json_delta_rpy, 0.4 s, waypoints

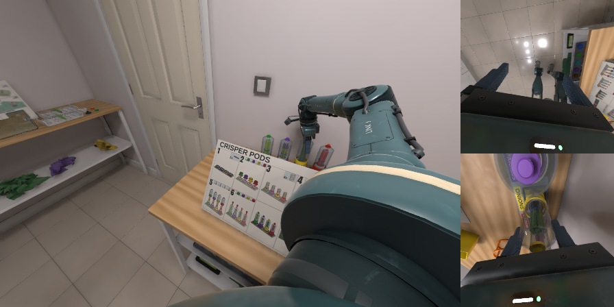R 322 -742 162, -18 -12 -98, 58 -82 0, 58. L 473 236 385, 0 0 -100, 0 -100 0, 110. Base. Head -41 36. Camera 96 -58 570, 61 -53 -59, -66 -75 0

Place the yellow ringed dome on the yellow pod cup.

{"right": {"position": {"x": 0.0, "y": -0.5, "z": -12.4}, "rotation": {"roll": 0.0, "pitch": 0.0, "yaw": 0.1}, "grip": 0.50}, "left": {"position": {"x": -0.2, "y": 0.1, "z": 0.1}}, "base": {"forward": -0.3, "left": -0.1, "turn_left": 0.0}, "head": {"pan": -0.1, "tilt": 0.0}}
